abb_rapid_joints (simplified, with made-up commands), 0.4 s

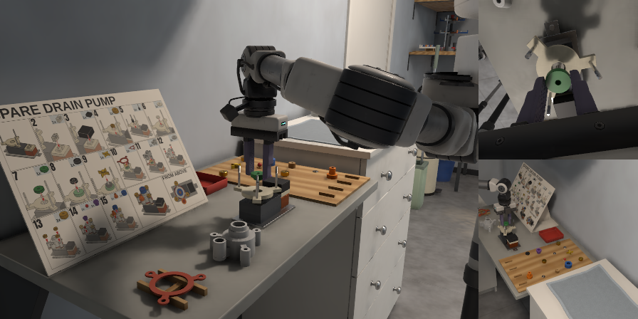R joints -67 102 76 125 72 95 47, 613 17 111, 0 0 -100, 95 -30 0, 31. Torso joints 613. Base. Camera 419 858 363, 26 -93 -26, -96 -27 1
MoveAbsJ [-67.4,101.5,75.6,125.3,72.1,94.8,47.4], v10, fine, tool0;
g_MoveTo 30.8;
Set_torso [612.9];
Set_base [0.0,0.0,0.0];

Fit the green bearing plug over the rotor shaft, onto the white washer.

MoveAbsJ [-67.5,100.4,77.8,126.3,74.3,93.5,47.1], v50, fine, tool0;
g_MoveTo 21.8;
